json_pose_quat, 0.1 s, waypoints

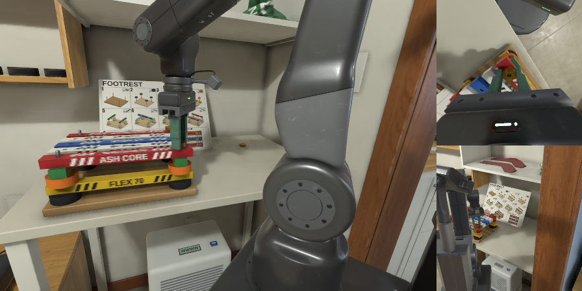R 368 -27 135, 0 0 -100, -39 92 0, 29. Base. Camera 12 324 286, 54 -79 -30, -82 -58 4
{"arm": {"position": [0.368, -0.027, 0.135], "rotation": [0.000, 0.201, -0.980, 0.000], "gripper": 0.029}, "base": [0.000, 0.000, 0.000]}

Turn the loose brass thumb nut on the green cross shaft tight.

{"arm": {"rotation": [0.000, 0.229, -0.973, 0.000], "gripper": 0.039}, "base": [0.000, -0.001, 0.000]}
